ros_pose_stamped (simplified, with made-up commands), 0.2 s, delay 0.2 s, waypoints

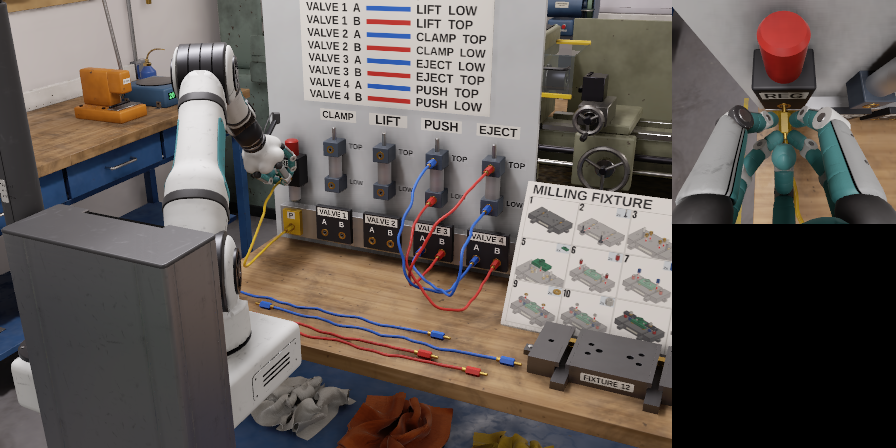R 777 318 196, 63 0 -78, -63 -59 -51, 22, tips 0 -25 147, 23 -8 147, 8 8 145, 12 -17 93, -8 -2 144. Base. Camera -719 -664 799, 81 45 -38, 47 -88 -3
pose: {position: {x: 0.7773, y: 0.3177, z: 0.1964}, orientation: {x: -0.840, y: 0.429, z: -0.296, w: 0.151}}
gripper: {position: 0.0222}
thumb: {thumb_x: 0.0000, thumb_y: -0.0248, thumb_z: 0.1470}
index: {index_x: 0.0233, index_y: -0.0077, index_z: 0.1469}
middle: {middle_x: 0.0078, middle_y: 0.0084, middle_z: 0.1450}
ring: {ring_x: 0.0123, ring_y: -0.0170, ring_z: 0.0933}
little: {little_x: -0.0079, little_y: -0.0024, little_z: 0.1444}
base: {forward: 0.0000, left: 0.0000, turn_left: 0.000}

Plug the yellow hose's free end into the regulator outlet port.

pose: {position: {x: 0.7818, y: 0.3178, z: 0.1964}, orientation: {x: -0.841, y: 0.423, z: -0.299, w: 0.156}}
gripper: {position: 0.0068}
thumb: {thumb_x: 0.0000, thumb_y: -0.0249, thumb_z: 0.1470}
index: {index_x: 0.0233, index_y: -0.0077, index_z: 0.1470}
middle: {middle_x: -0.0023, middle_y: -0.0015, middle_z: 0.1362}
ring: {ring_x: 0.0120, ring_y: -0.0167, ring_z: 0.0940}
little: {little_x: 0.0045, little_y: 0.0042, little_z: 0.1356}
base: {forward: -0.0002, left: 0.0000, turn_left: 0.000}
